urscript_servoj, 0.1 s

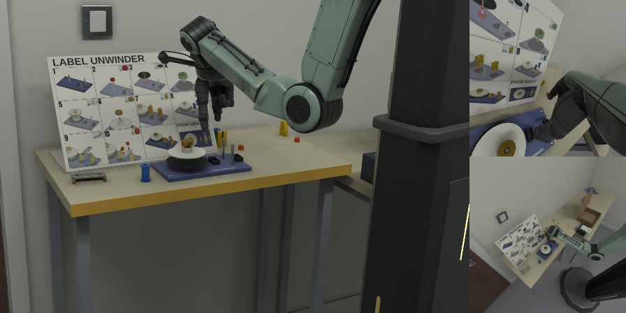R joints -11 9 106 -36 -98 56, 577 -16 970, -3 -3 -100, 56 -83 1, 51, tips 19 6 149, 19 100 150, 8 53 90, -13 48 80. Torso joints 772. Base. Camera -688 893 1372, 75 -59 -31, -61 -79 4
servoj([-0.1966, 0.1563, 1.8452, -0.6230, -1.7152, 0.9751])
rq_move(142)
set_thumb([0.019, 0.006, 0.149])
set_index([0.019, 0.100, 0.150])
set_middle([0.008, 0.053, 0.090])
set_ring([-0.013, 0.048, 0.080])
set_torso([0.772])
set_base([0.000, 0.000, 0.0000])

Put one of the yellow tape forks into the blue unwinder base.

servoj([-0.0589, 0.1432, 1.8542, -0.5590, -1.5700, 0.7229])
rq_move(175)
set_thumb([0.019, 0.017, 0.149])
set_index([0.019, 0.089, 0.150])
set_middle([0.008, 0.053, 0.089])
set_ring([-0.013, 0.048, 0.079])
set_base([0.000, 0.000, 0.0002])
